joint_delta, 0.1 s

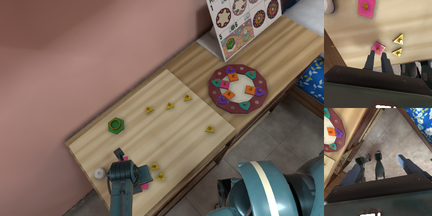R joints 105 52 -89 121 -75 97 -110, 371 -189 1053, 0 0 -100, 0 -100 0, 110. L joints 79 130 -100 126 85 -70 10, 151 517 887, 1 -1 -100, 24 -97 1, 20. Torso joints 389. Base. Camera 45 357 1668, 44 8 -89, -5 -99 -11

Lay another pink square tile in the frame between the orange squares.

L499498496499497504502500 B500500500
